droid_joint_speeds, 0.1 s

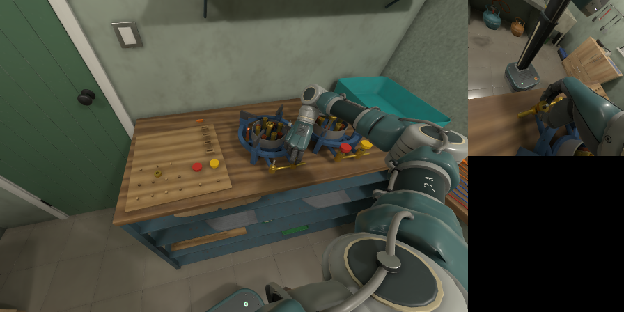R joints 62 76 -68 73 115 -105 -123, 399 -455 80, -2 -1 -100, -53 85 0, 18, tips 15 29 124, 24 62 126, 7 62 125, -10 42 56, -22 41 51. Torso joints 723. Base. Head -28 48. Camera 122 -43 583, 59 -31 -75, -47 -88 0

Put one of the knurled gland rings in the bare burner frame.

[-0.03, -0.01, -0.01, -0.04, -0.01, 0.02, -0.04, 0.97, 0.000, 0.000, 0.000, 0.000, 0.000, 0.000, 0.000, 0.000, 0.000, 0.000, 0.000, 0.000, 0.000, 0.000, 0.000, 0.000, 0.000, 0.000, 0.00, 0.00, 0.00]
